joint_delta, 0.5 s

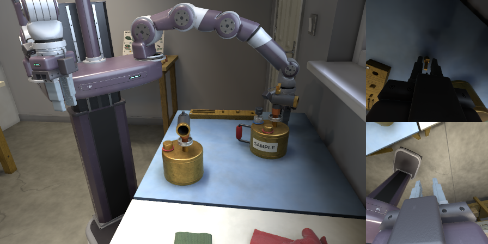R joints 5 -14 40 114 0 40 -39, 326 -210 274, 1 0 -100, 57 -82 1, 30. L joints 41 74 15 43 0 48 22, 467 538 28, -1 -1 -100, 89 -46 0, 24. Torso joints 795. Base. Camera 997 -320 486, -74 52 -42, 59 80 -5

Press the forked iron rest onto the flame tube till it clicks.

L500505499497500498500476 B500500500
